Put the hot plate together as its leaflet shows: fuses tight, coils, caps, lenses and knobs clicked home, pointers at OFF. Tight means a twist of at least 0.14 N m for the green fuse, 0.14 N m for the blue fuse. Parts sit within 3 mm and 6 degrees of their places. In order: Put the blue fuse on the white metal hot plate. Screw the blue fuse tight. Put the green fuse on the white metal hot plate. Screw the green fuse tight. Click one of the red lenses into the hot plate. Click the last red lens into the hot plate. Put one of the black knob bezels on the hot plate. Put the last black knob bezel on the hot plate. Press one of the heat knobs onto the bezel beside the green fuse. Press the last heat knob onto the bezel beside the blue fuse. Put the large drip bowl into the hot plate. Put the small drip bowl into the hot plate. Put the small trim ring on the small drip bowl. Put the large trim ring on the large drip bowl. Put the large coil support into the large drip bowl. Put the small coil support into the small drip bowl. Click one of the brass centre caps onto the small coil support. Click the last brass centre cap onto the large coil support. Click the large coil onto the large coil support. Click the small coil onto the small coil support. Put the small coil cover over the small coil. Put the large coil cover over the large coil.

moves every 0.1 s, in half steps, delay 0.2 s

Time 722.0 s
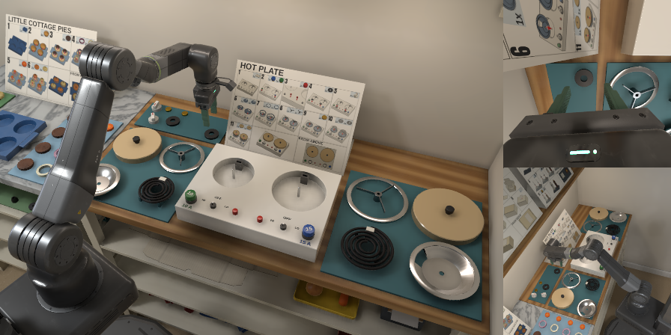C545 R461741544500600499474499403064e414644475

R499510498
hold
hold
hold
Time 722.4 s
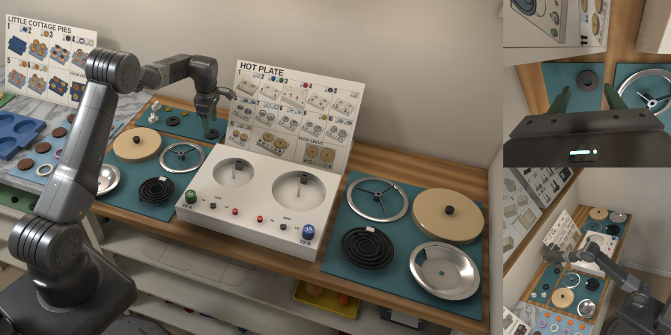C545 R461747545501600500474500403064e414646476

hold
R502498495
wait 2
R501498497
hold
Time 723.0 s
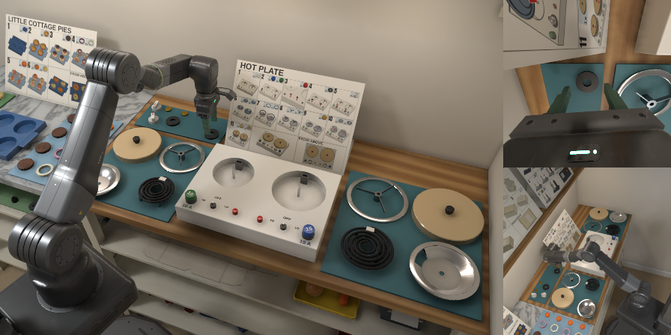C545 R462747545501600500474500403064e415646476

hold
R499520498
R499538498
R499538498
R501522497
R500512496
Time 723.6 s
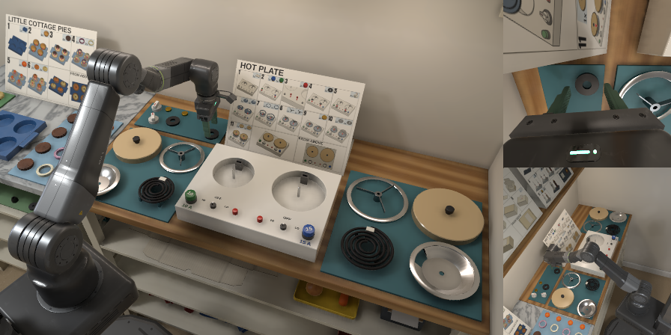C545 R462753545500600500474500403064e415648478

R498510496
R499508498
hold
hold
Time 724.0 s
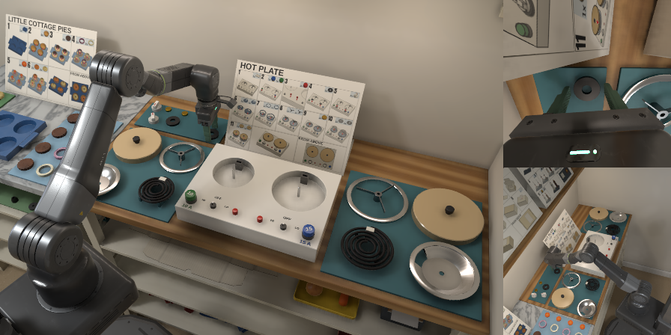C545 R462755544501600500474500403064e416649479

R499496498501500502460
R499498498501500502460
R499498498500500500460
hold
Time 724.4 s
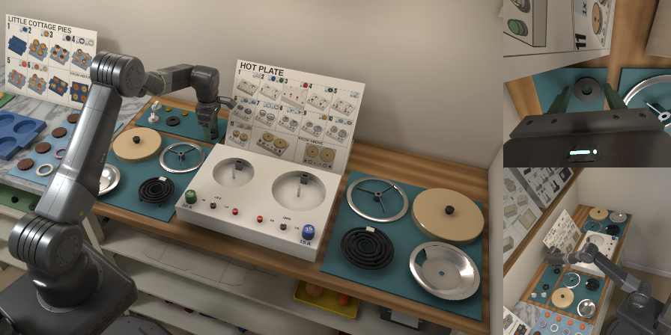C545 R462756545500600500474500403064e416650479

R499498498500500500460
R501498497500500500490
R501498497500500500490
R499498498500500500490
hold
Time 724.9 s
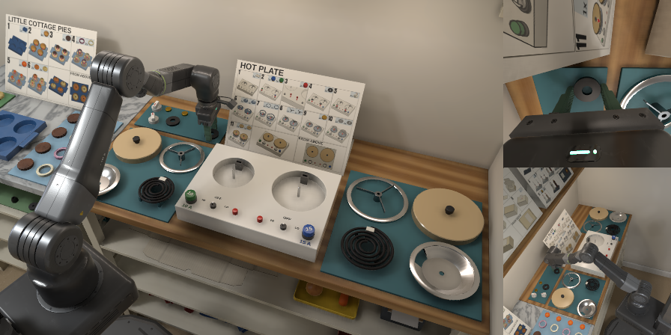C545 R462756545500600500474500403051e416650479

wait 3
R499482498
R499464498
R498446496
R500444496
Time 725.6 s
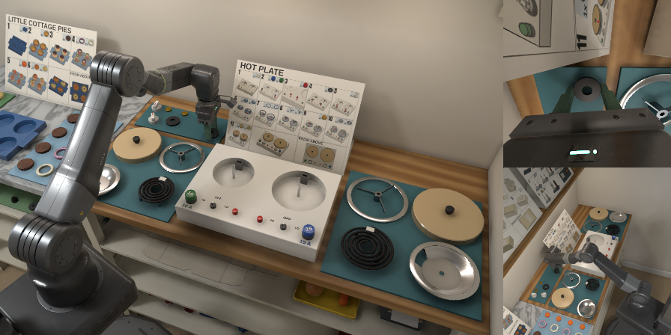C545 R462752545500600500474500403051e416648478

R501462497
hold
R500496500
R499498498
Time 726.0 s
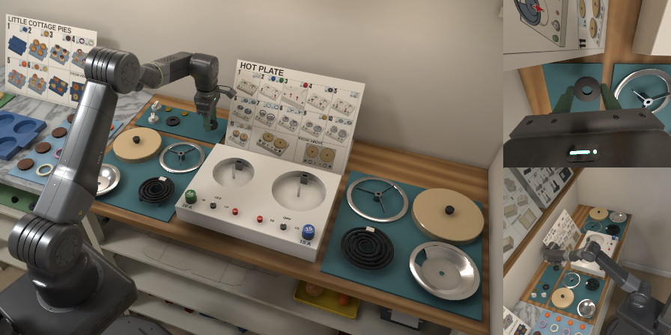C545 R462745544500600500474500403051e415645476

R498492496
R501462493
R507428484
R517412463
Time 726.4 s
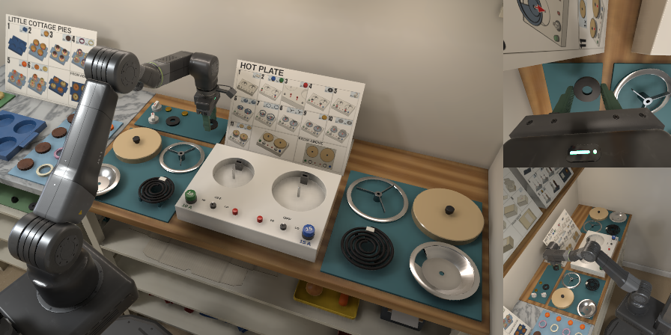C545 R462740544500600500474500403051e414643474

R528414441
R538430424
R543450411
R547468403
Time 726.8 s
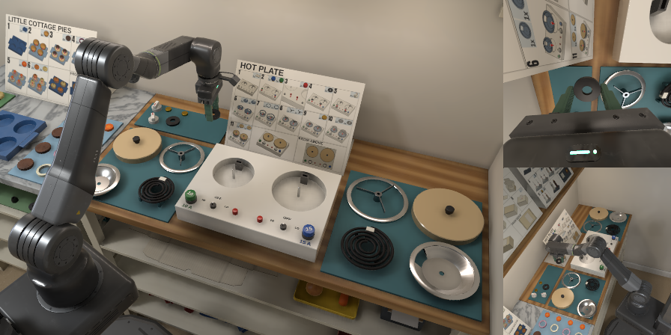C545 R467725533500600500474500403051e415632464

R549480398
R551490397
R551498397
R549502398
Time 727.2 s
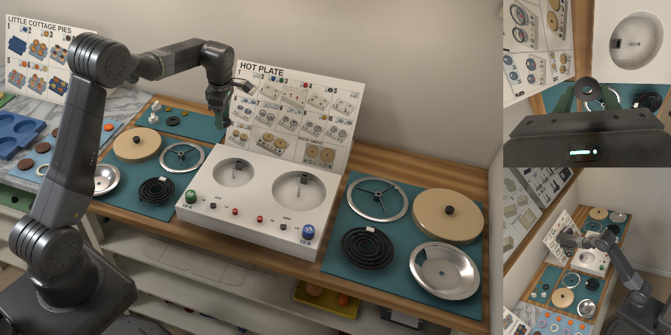C545 R478720512500600500474500403051e418624451

R549502398
R549502398
R551502397
R549502398
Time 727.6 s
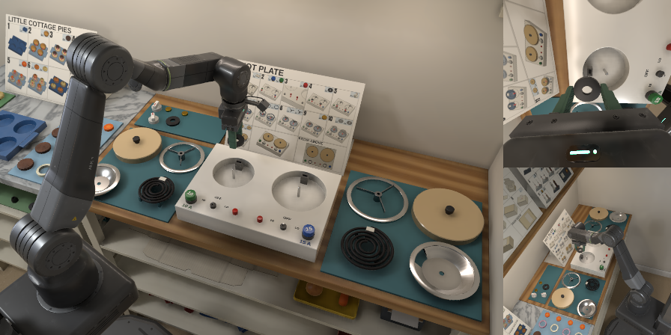C545 R489721491500600500474500403051e422620441

R549502398
R549502398
R549502398
R549502398
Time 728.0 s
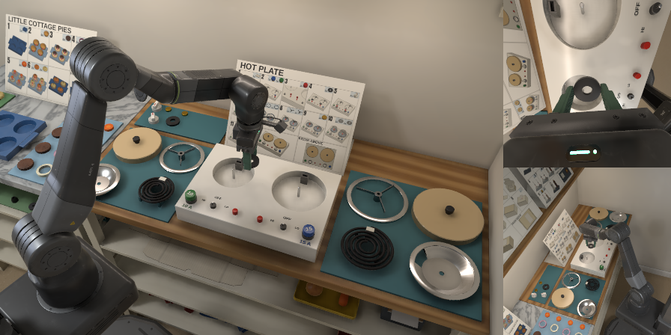C545 R501722466500600500474500403051e427618432

R549502398
R547502399
R548504400
R547516403
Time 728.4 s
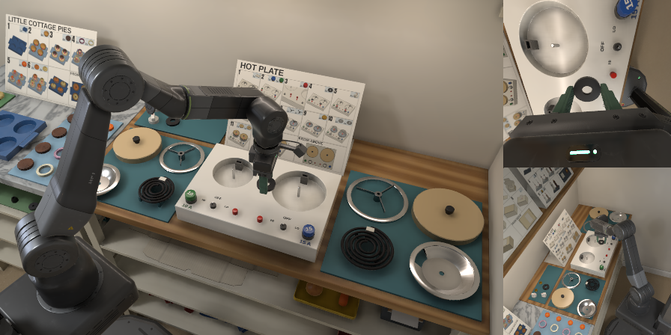C545 R511722447500600500474500403051e433618423

R542532412
R525544444
R507548480
R497532499
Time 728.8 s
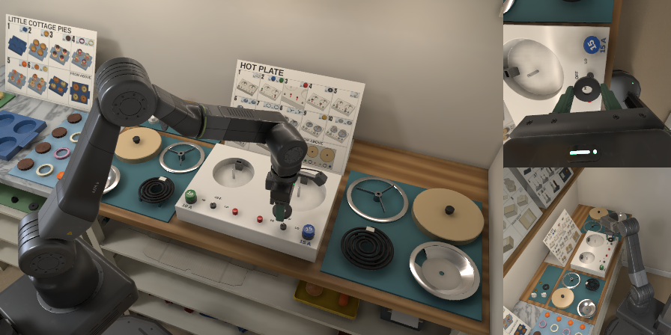C545 R520730429499600500474500403051e441622418

hold
hold
hold
hold
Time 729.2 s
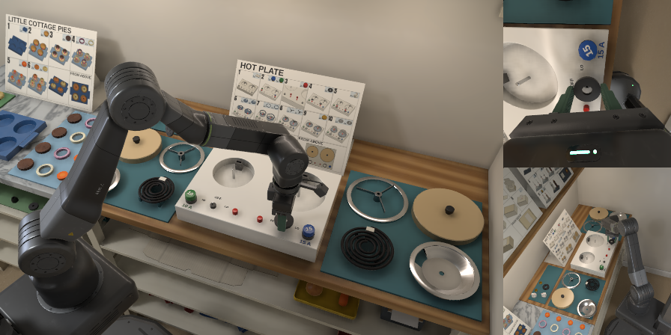C545 R519733429500600500474500403051e443623418

hold
R496498502
R494498502
hold
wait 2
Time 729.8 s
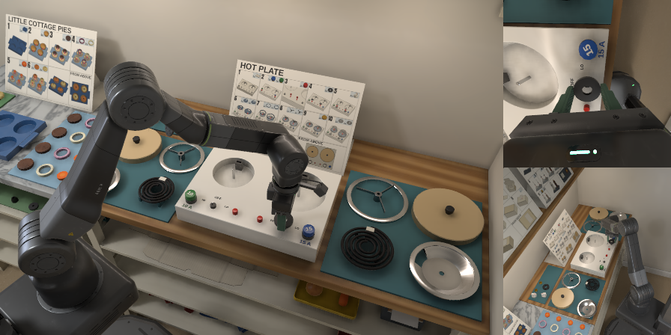C545 R519733430500600500474500403051e443623418

R496514500
R495528498
R497530499
R497522499
R496514500
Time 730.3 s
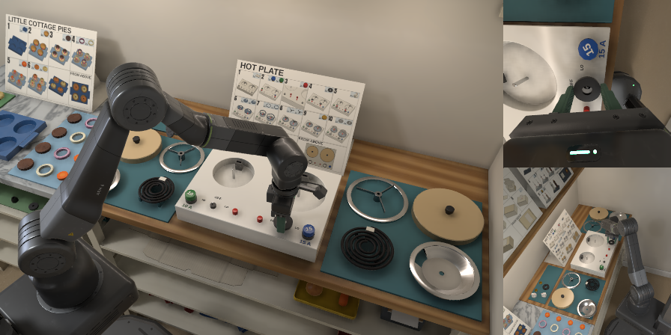C545 R519738430500600500474500403051e445625419

R496506500
hold
hold
hold
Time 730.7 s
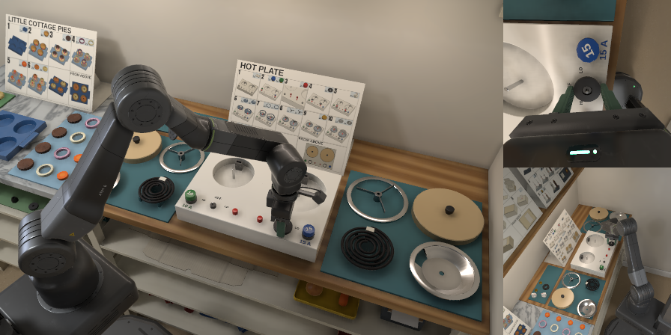C545 R519740430500600500474500403051e445625419

hold
R497496499500500500514
R497496499500500500509
hold
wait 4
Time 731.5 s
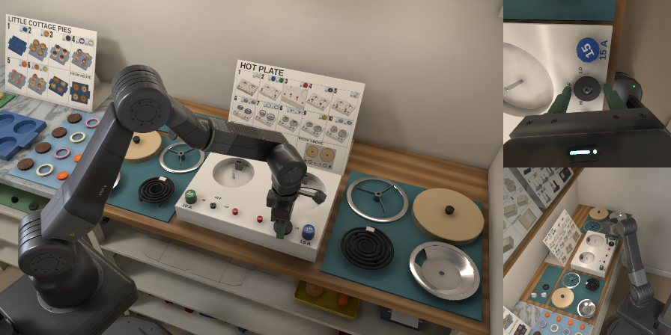C545 R519740429500600500474500403060e445625419

hold
R490466508
R481438523500498500504
R461442548
R445468572500498500500
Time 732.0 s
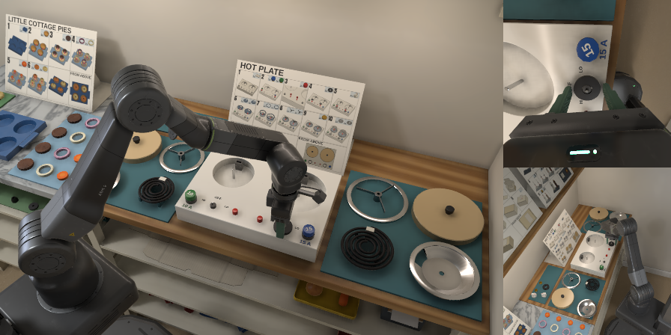C545 R518735431500600500474500403060e442622419

R438486586500498500500
R434498587500496500500
R434504587
R434504587500496500500
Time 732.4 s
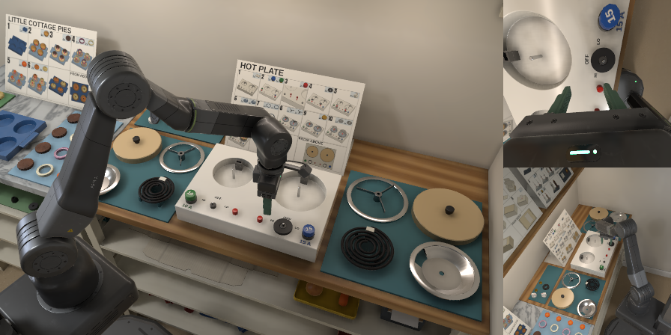C545 R506729449500600500476500403064e432618425

R434504587
R434504587503496501500
R434504587503496501500
R434504587500496500500
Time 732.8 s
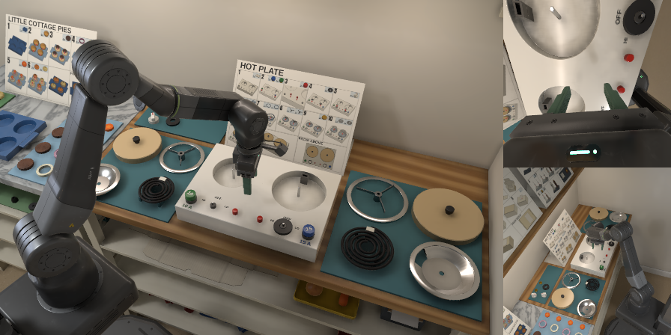C545 R494731465500600499478499402064e425617433

R434504587500496500500
R436504587
R436504587503496501500
R436504587
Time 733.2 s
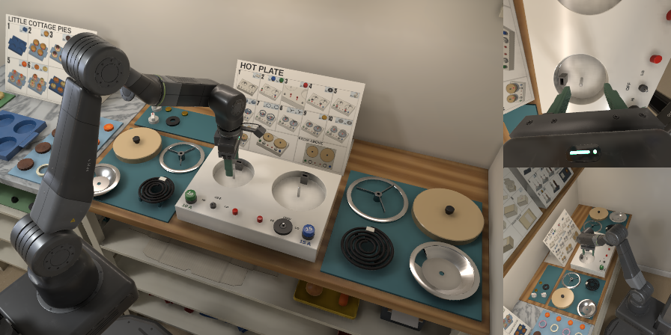C545 R478732487500600499481499402064e419618441

R436504587500496500500
R436506587500496500500
R437506589502496499500
R436504587503496501500
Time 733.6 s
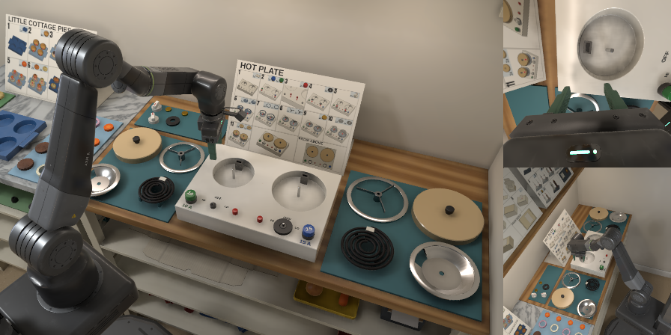C545 R467733503500600499484499401064e413621450

R436504587501496502500
R436504587500496500500
R436504587500496500500
R436504587503496501500
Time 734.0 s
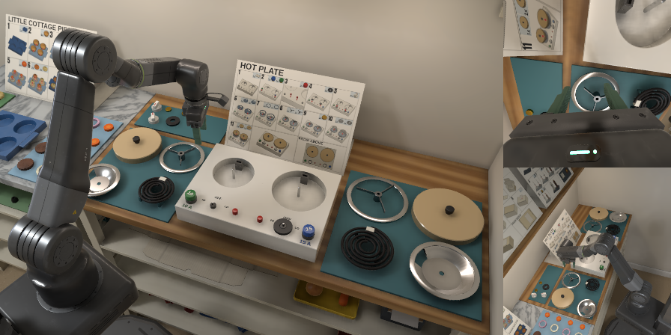C545 R451735525500600499487499401064e407626460

R438506586503496501500
R438504586
R436504587500496500500
R437508584
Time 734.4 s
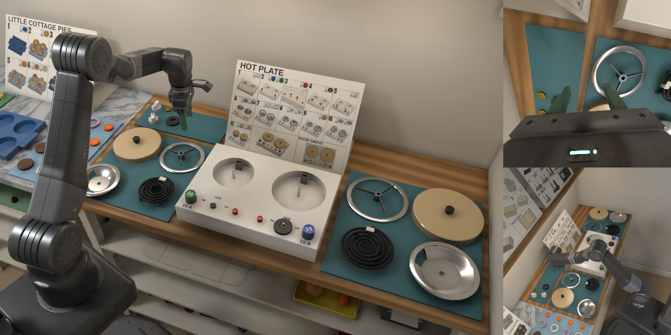C545 R440736541500600500489500401064e401634470

R442520580
R449534571
R468546543
R488548513
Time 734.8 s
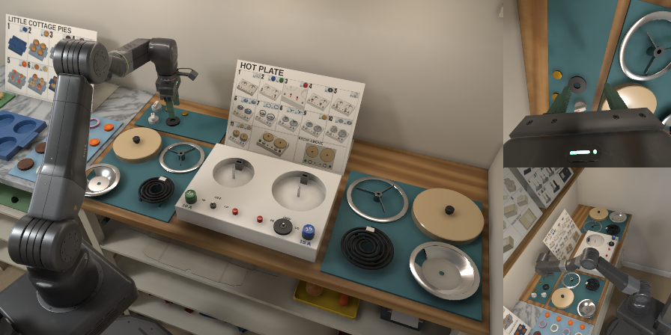C545 R427739560500600499491499400064e395645482

R499528498
R500508496
hold
hold
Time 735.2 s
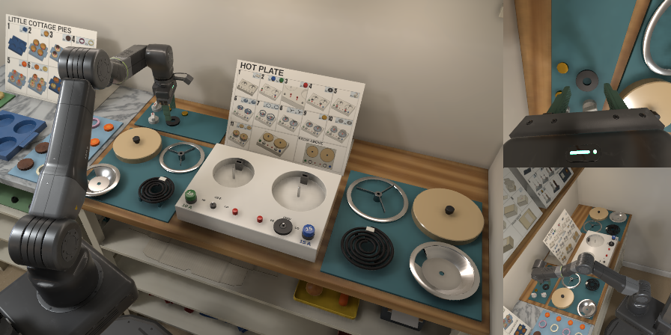C545 R424747564500600499491499400064e395649484

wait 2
R503498497
hold
R502498495
hold
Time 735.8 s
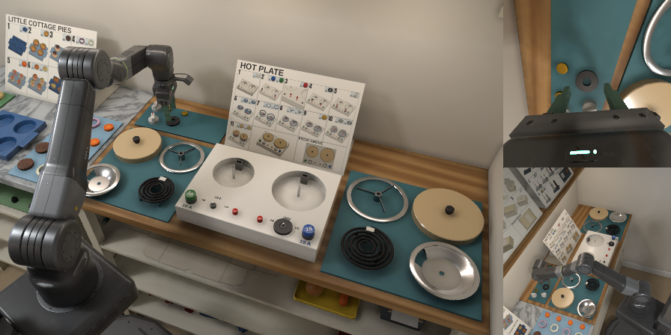C545 R424747563500600500491500400064e395649484

hold
hold
R502518499
R504538498
R504536498500498500500
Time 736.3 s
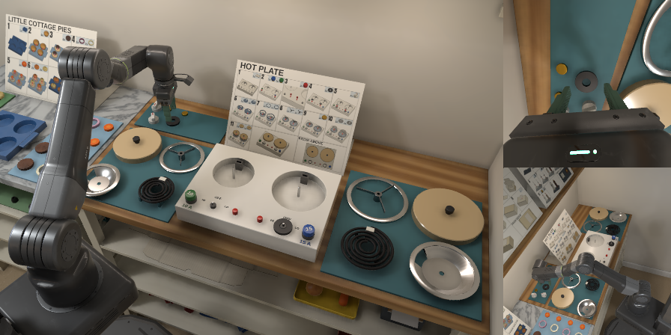C545 R424748563500600500491500400064e395650485

R501520497
R499512498
R499512498
hold
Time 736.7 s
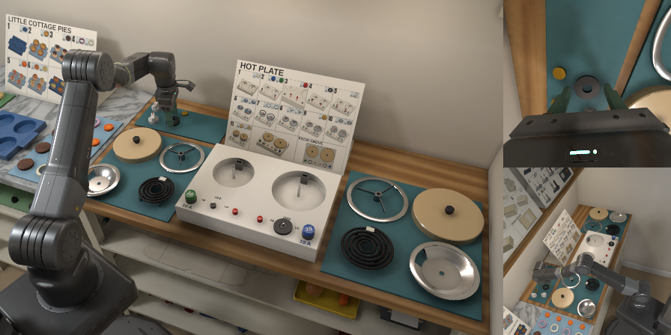C545 R424755563500600500492500400064e395652486

hold
R500498496500500500460
R500498496500500500460
R501498497500500500460
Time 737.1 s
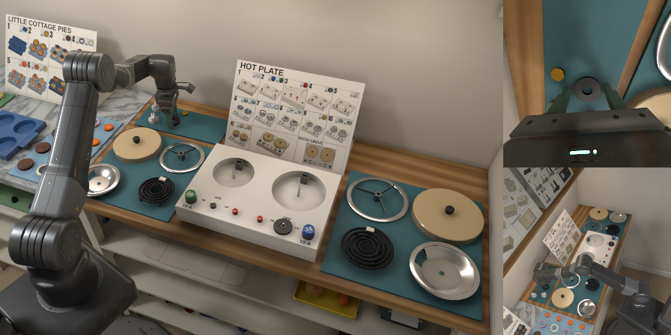C545 R424756563500600500492500400064e395653487

R499496498502500499460
R499498498502500499490
R501498497500500500490
R501498497500500500490
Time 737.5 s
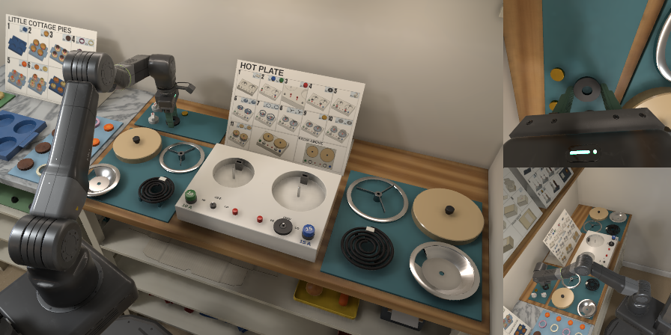C545 R424756563501600500492500400051e395653487

hold
hold
hold
hold
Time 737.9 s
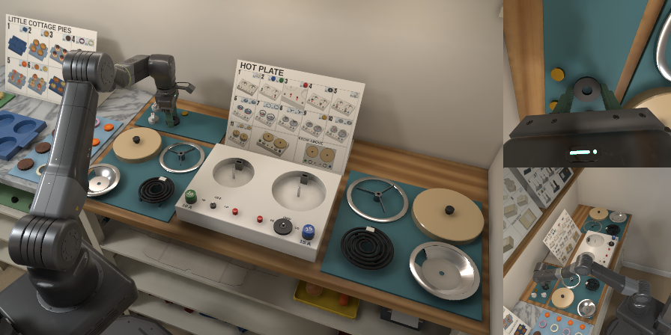C545 R424756563501600500492500400051e395653487

hold
R501482497
R501464497
R501448497
R498444496
R499460498
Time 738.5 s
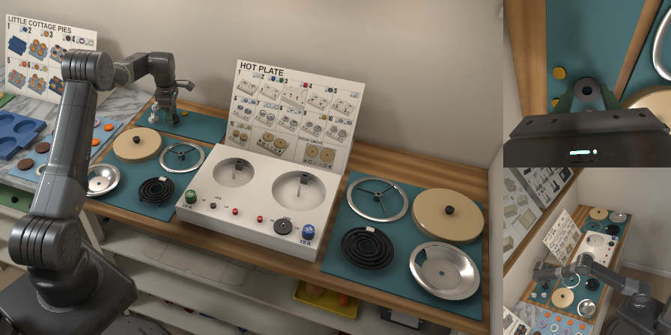C545 R425751563501600500492500400051e395650485

hold
hold
hold
R513490464
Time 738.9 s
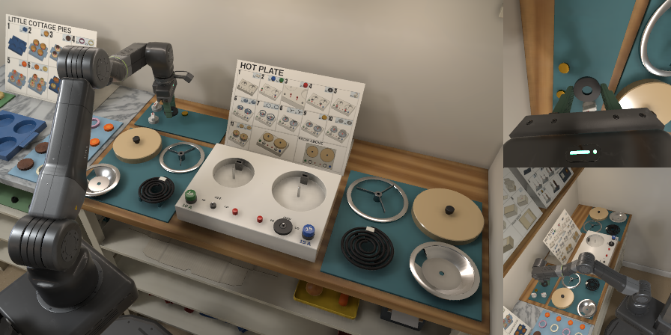C545 R424745563501600500492500400051e395648484

R526484431
R536478408
R540480402
R541480399
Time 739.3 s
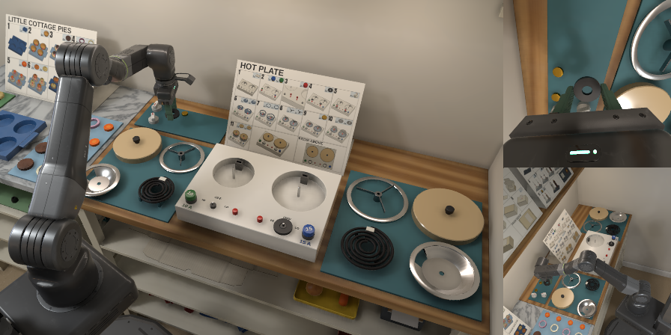C545 R428743554501600501492501400051e397639476

R540480397
R540480397
R540478397498500501500
R540478397
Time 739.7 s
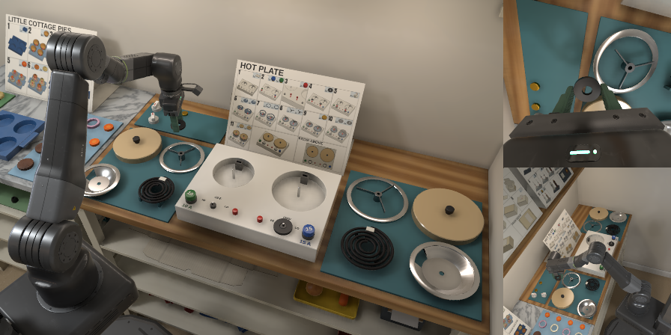C545 R438739530500600501492501400051e401627463

R538480398
R539480400
R539480400
R541480399
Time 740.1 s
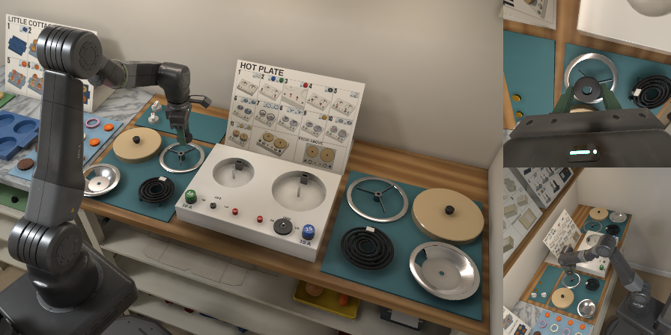C545 R446734509500600500492500400051e404618450

R540480397
R538480398
R538480398
R539480400
